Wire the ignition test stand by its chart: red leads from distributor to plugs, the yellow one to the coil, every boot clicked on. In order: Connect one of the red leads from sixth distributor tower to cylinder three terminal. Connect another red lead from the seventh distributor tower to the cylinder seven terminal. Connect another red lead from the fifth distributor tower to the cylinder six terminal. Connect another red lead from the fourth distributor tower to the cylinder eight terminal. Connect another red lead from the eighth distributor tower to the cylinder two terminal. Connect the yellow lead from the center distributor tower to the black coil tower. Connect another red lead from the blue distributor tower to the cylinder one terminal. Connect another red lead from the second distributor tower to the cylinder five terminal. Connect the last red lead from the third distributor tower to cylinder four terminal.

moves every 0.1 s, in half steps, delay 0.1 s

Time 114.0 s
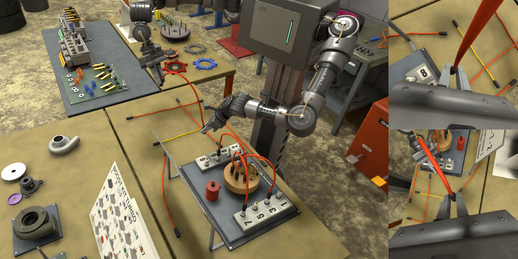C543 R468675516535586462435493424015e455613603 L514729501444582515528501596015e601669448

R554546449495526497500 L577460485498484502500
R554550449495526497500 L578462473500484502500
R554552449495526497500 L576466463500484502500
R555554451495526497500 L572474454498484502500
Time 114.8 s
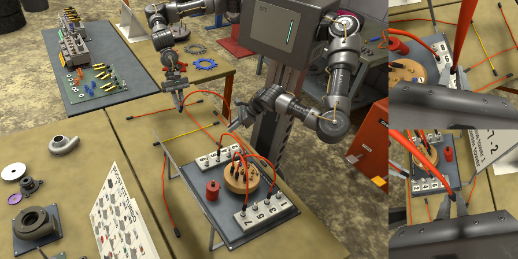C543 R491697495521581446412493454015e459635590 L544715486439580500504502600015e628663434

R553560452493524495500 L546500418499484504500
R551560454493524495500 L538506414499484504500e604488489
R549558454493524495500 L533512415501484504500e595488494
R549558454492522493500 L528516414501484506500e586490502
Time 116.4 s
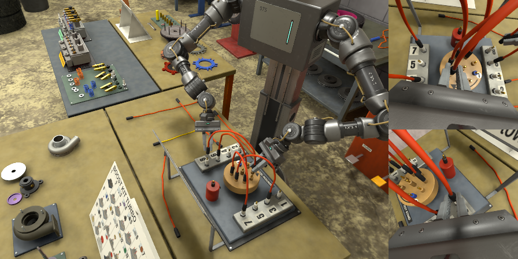C543 R518730469503571429400501497015e480668572 L561724439436574482474502597015e667658433

R500510500 L500508500502500498500
R498520500498500500500 L498518502503500495500
R498526500 L498524502503500495500
R498526500 L498524502501500496500
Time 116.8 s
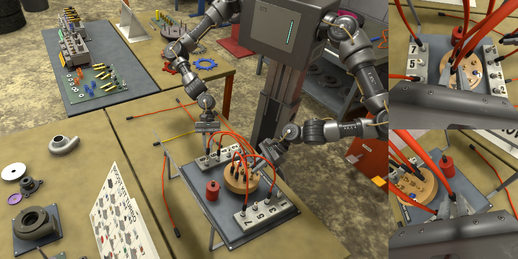C543 R518732469503571429400501497015e481669572 L561726439437576483474501597015e666658433

R500524500 L500524502
R500522500 L500522500
R502520500 L502520500
R500520500 L500518500
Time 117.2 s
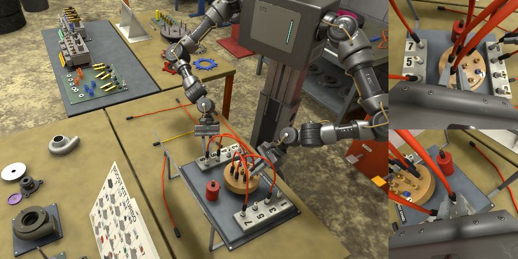C543 R518737469503570429400501497015e483672572 L561731440438577483475501597015e665661434

R500522502 L500522500
R500528502 L500524500
R500536500502500500500 L500530500
R498534498 L500534502
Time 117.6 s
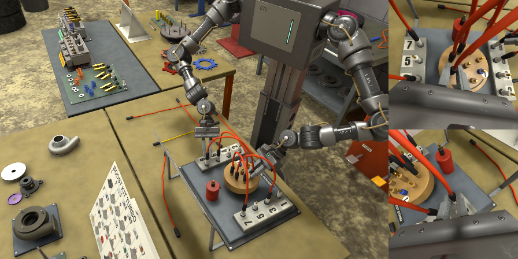C543 R518740469503569428400501497015e484674573 L561734439438576482474501597015e665663436

R498530498 L500532502
hold
hold
R500512500e497496495 L500512500
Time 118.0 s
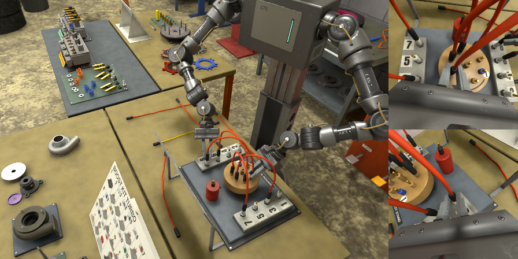C543 R518741469503568427400501497015e485675573 L561735439436575481474502596015e665664436

R500498500e492490493 L500500500
R500496500e493490495 L500496500
L500496500502500498500
hold
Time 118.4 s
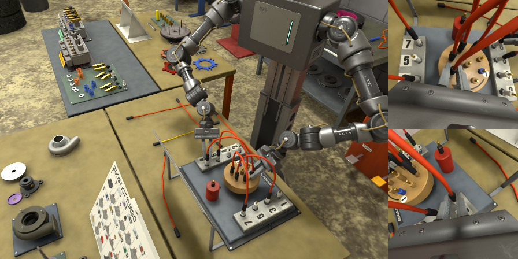C543 R518741469503570429400501497015e484674573 L561735439438577483475501597015e665663436

hold
hold
R500496500498500500514 L500496502500500500510
L500496502500500500509
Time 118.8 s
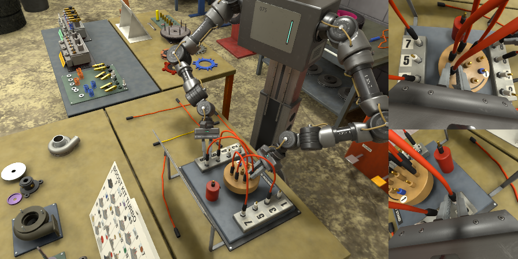C543 R518741469503570429400501497015e484673572 L561735439438577483474501597015e665663435

hold
hold
hold
hold
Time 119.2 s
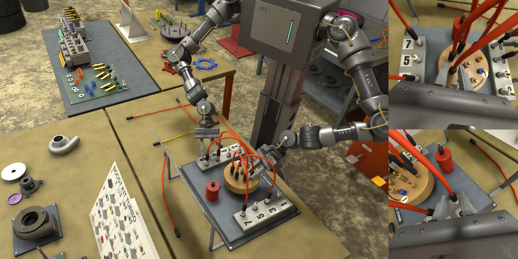C543 R518740469503570428400501497029e484673573 L561734440438577483474501597024e665663435

hold
L500500500
hold
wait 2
R498492509 L507494503
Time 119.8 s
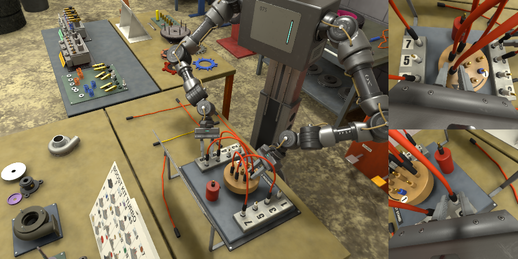C543 R518741469503570428400501497029e484673573 L561734439438577483474501597024e665663435

R498480519 L515484505
R499468533500498502500 L528472508
R501462543501492506500 L539464512
R504470544500478516500 L548468514e544464494
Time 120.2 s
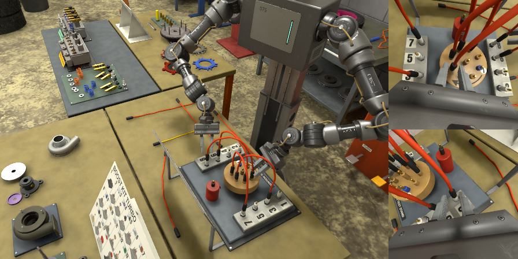C543 R518735475503570429400499495029e480671577 L566730441438577483474501597024e670659435

R507484540499462531500 L550476516
R512502534497446542500 L541490511
R514510528497438550500e479468496 L530500508
R516516527495434552500e482468492 L517502502
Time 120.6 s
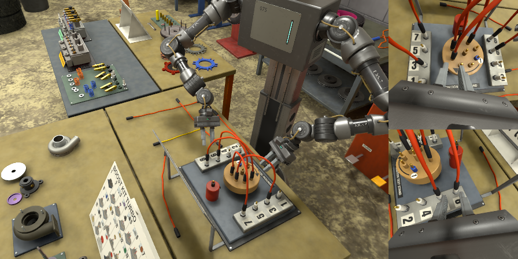C543 R520734482508570429411473463029e475666580 L575727443438577483474501597024e677654435

R516514525493432553500e484472491
R514516528493432553500e487476495 L500500500
R515516530491432551500e488478492
R517514529488432550500e490478492
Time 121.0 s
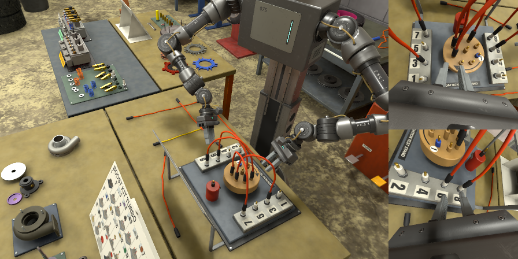C543 R523737487514571431447447434029e473662579 L576727443438577483474500597024e678654435

R516514527488432550527
R516514525486434548500
R516516527486436546500
R514516528484436547500
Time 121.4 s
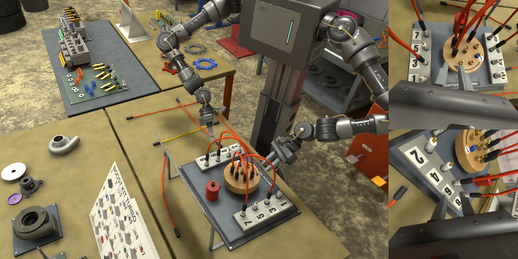C543 R526740492522571433502431427038e471657577 L576727443438577483474500597024e678654435

R516514527482434549500
R517516529480432547500e498498500
R517516529480432547500e499502506
R515516530478432548500e499508515
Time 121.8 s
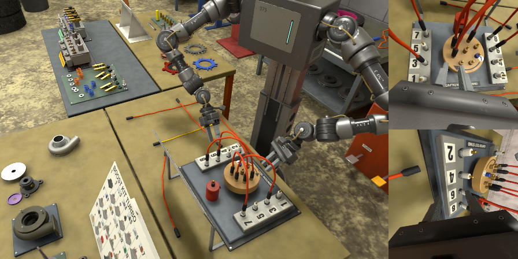C543 R529744499529571436560435454056e470656577 L576727443438577483474500597024e678654435

R516514527475432546500e502514518
R517518529475432544500e500514518
R515516530475432544500e501512516
R515516530473432545500e501508514
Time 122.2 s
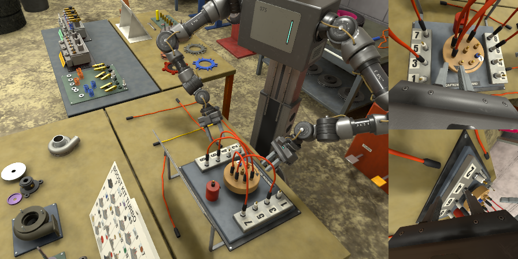C543 R532746504535571439587452495056e470658580 L576727443438577483474500597024e678654435

R516516527471432543500e501510516
R516516527470432541500e503510512
R514514528470438539500e501508512
R511510520476450530500e501510514
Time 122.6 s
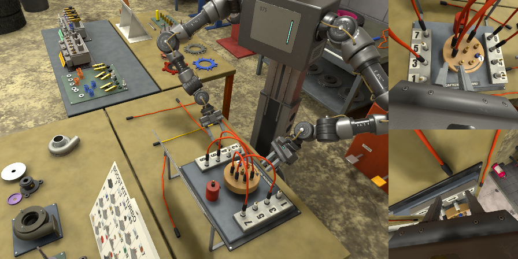C543 R535749509542571443588483544056e471660582 L576727443438577483474500597024e678654435

R507508515484466520500
R504502507492484510500
hold
R500500500
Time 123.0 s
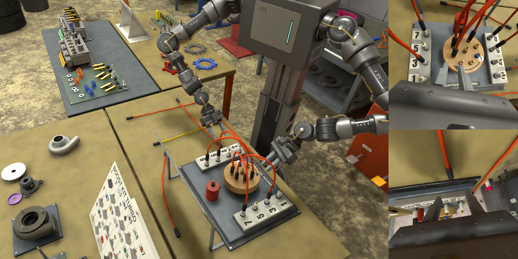C543 R537751512544571445578499562056e471661584 L575727443438577483474501597024e678654435

R500500500500500500500
hold
R500500500
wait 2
R500514500500502500477
R502528502
R503544503500504500500
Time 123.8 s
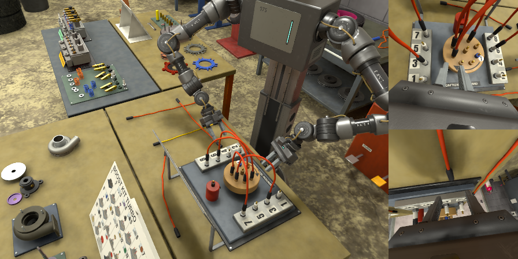C543 R537753512544571444579499561054e471662584 L576727443438577483474500597024e678654435

R503550503500506500500
R501548504
R500540502
R500532500
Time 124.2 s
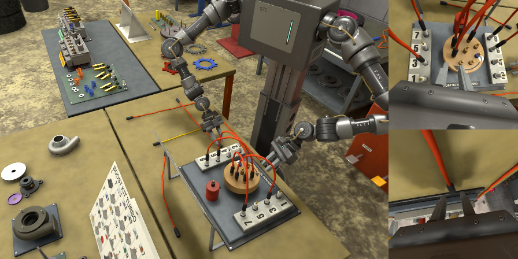C543 R537762512542571443580499559033e475668585 L576727443438577483474501597024e678654435

R500524500
R500514500
hold
R500502500500502500468
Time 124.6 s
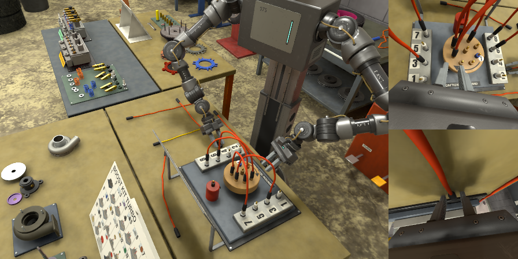C543 R537766512542571443581499559032e478672584 L576727443438577483474500597024e678654435

hold
hold
hold
hold
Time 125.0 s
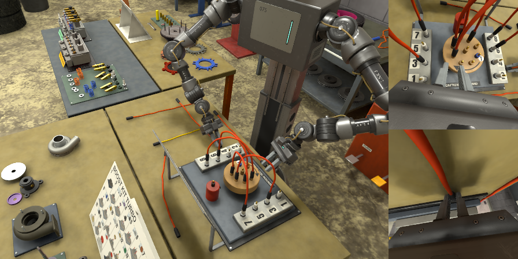C543 R537766512542571443581500558015e478672585 L575727443438577483474500597024e678654435

hold
hold
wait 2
R498496502
R497490503
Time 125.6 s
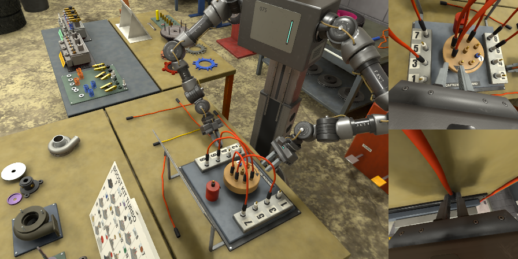C543 R537766512542571443581500558015e478672585 L575727443438577483474500597024e678654435

R490480502503504497500
R484472503505510495500
R477460505510518490500
R471450506515524482500
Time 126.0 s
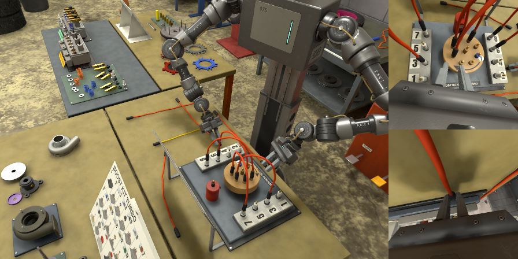C543 R535763513541571443583497556015e476669586 L576727443438577483474500597024e678654435

R464438506518530478500
R461432511521538475500
R453422510526548470500e463442535
R445414512531556465500 L499500504
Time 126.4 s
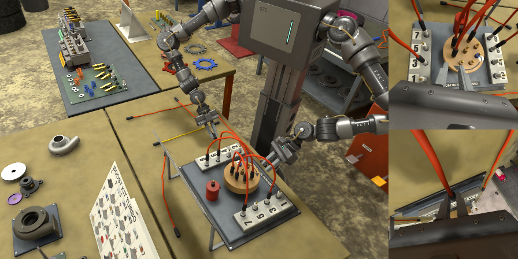C543 R527749515539573443592476532015e467659594 L576727443438577483474500597024e678654435

R441408513534562460500 L493500514500504500500
R442410515538566457500 L485498526500510498500
R440408515539572453500 L473494547500516498500
R437408514539576453500 L465492563500520498500
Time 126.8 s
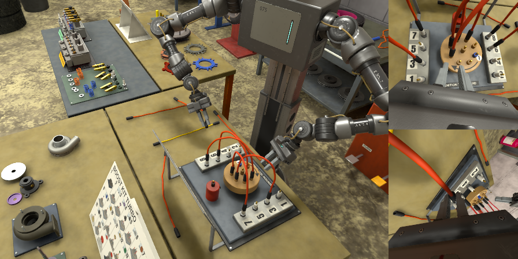C543 R516731518535576445584449482015e461645603 L574726447438577486479501598024e675656435

R437410514537576453500e479426533 L459492576500526498500
R439412513535576455500 L455488584499528496500
R437412514535578455500 L455488584500526498500
R434410515535580453500 L456488579500524498500
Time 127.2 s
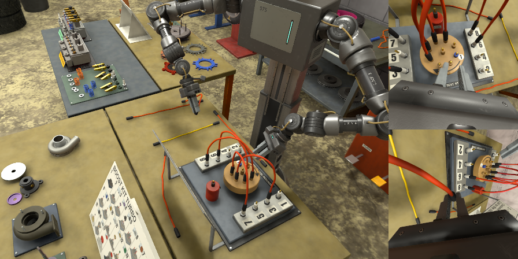C543 R505714520531578446548438438015e458634609 L566725460438578495494501600024e667659434

R432412515533580454500 L454490578502524498500e421518495
R434416515531578456500 L447490577500522498540e409516495
R432416515530578459500 L443492574500520500540
R430418515528576461500 L442492570500520500540
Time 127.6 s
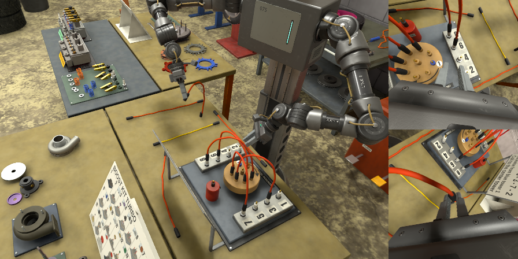C543 R491697523527581448487450415015e456621616 L557723476439579505510502599024e651664434

R436426514525570464500e501450524 L441492566500518500540
R443436512522560469500 L439492567500516500540
R449444511517550474500 L438494565500514500536
R455452510514544479500 L443492558500512500500
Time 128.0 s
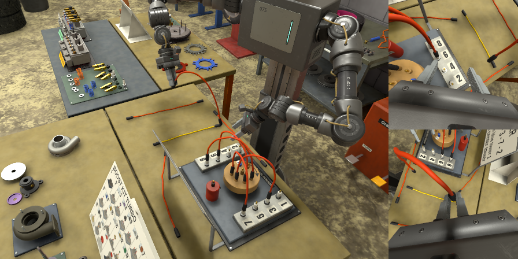C543 R478682526523584451438473426015e457612621 L545721490440579513523502597078e633668436

R463462508511534483500 L456496544500510500500
R473472506510526488500 L470496531
R482480504507516492500 L485498516500504502500
R490486500503510495500
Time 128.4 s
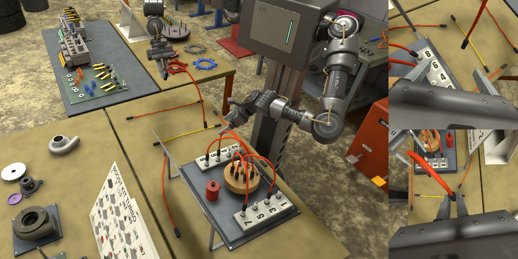C543 R470674528521585452419488443015e457608623 L535720500441579517530502595100e619669440

hold
R498498500
hold
hold
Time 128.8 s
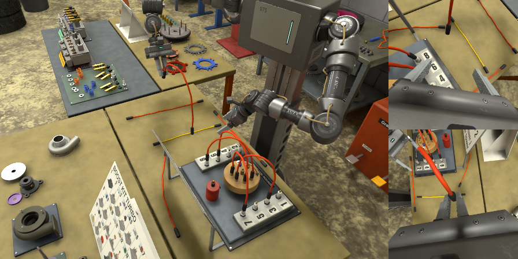C543 R469672528521586453416491447015e457607623 L534720500440578517531502595100e619669440

hold
hold
hold
hold
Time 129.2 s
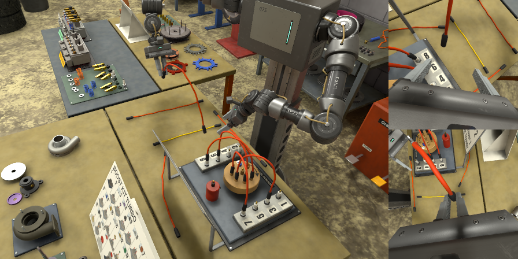C543 R468672529521586452416491447015e457607623 L534720500440578517531502595100e619670440

hold
hold
hold
hold
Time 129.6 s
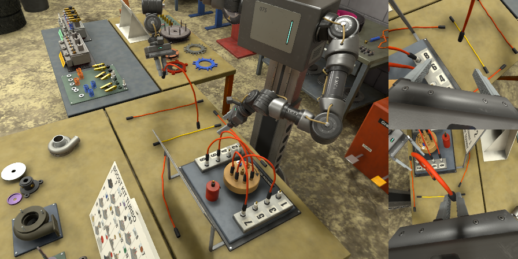C543 R468672529521586452416491447015e457607623 L534720500440578517531502595100e619670440

hold
hold
hold
hold
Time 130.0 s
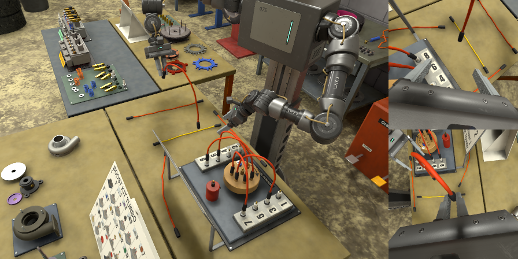C543 R468672529521586452416491447015e457607623 L534720500440578517531502595100e619670440

hold
hold
hold
hold
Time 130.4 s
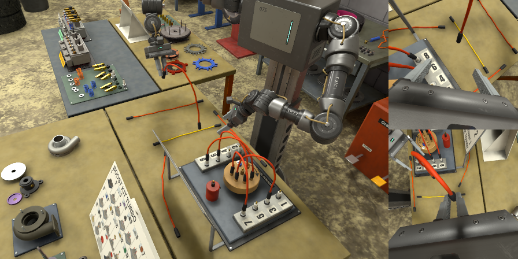C543 R468672529521586452416491447015e457607623 L534720500440578517531502595100e619670440

hold
hold
hold
hold
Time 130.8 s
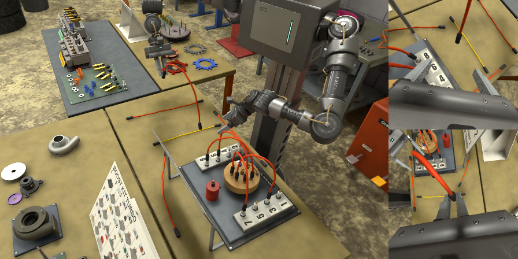C543 R468672529521586452416491447015e457607623 L534720500440578517531502595100e619670440

hold
hold
hold
hold
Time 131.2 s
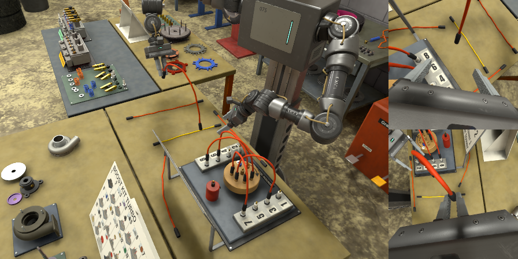C543 R468672529521586452416491447015e457607623 L534720500440578517531502595100e619670440

hold
hold
hold
hold
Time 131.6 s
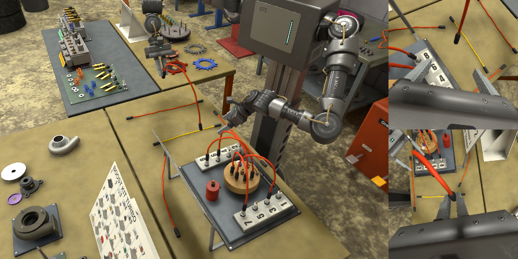C543 R468672529521586452416491447015e457607623 L534720500440578517531502595100e619670440

hold
hold
hold
L489508505502498498460
L471518508501498496460
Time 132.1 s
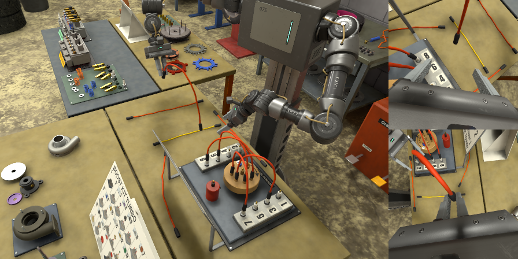C543 R468672529521586452416491447015e457607623 L534720500440578517531502595100e619670440

L450530515499498494460e444504527
L435538520498498492460
L429536522498496492473
L431528521
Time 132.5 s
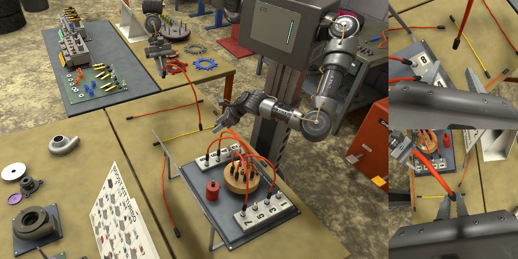C543 R468672529520586452416490447015e457607623 L525726503443581516529501596055e610671445

L438516518500498498500
L446508516
L460502513
L471500508500500500500
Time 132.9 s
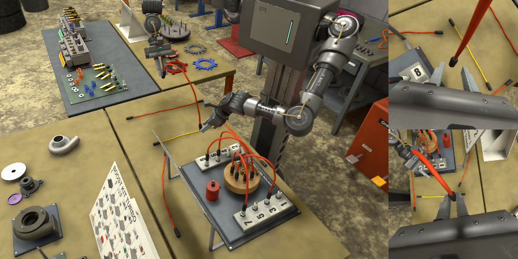C543 R468672529521586452416491447015e457607623 L512730507445582515528501596040e598672453

L486500503
hold
hold
L502498500500500500460
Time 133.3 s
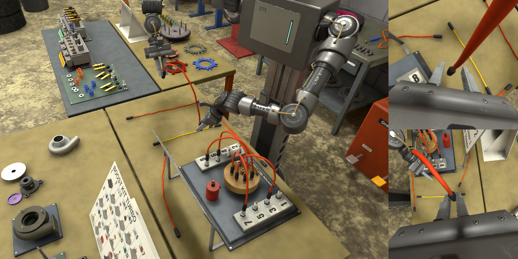C543 R468672529521586452416491447015e457607623 L508730508445582515528501596040e595671455

hold
hold
hold
hold
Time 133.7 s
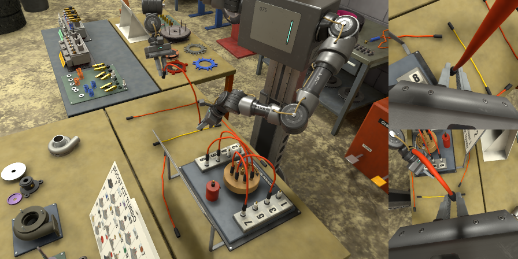C543 R468672529521586452416491447015e457607623 L509730508445582515528500596015e595671455

hold
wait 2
R515506493500502498500 L511498495500496500500
R531512483498502498500 L526494490500492500500
R554522468497502497500 L547490481498486502500e536504478
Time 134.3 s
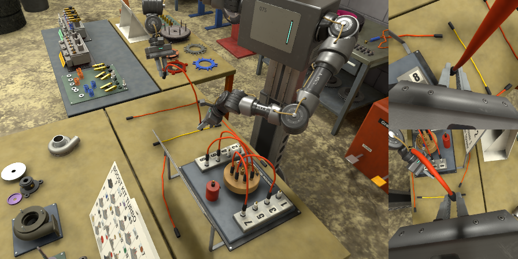C543 R470673528521585452415491447015e457607623 L510730507445582514526501597015e595671455

R571530458495504497500 L564486474498482502500
R583536451495504495500 L576484471498478502500
R585538451495504495500 L577484469498478502500
R587540448495506495500e495526431 L579486466498478502500
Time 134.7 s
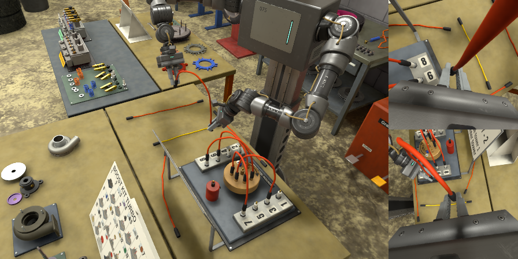C543 R484679519522583449414492450015e456611616 L523727502442581506513502599015e605673450

R591544447495506495500e497528423 L580486462498476502500e564502474
R593546449495506495500 L576490453498478502500e567500471
R594550451495506495500 L568496444497480505500e576500471
R592550453495506495500 L554500437497480505500e583498476
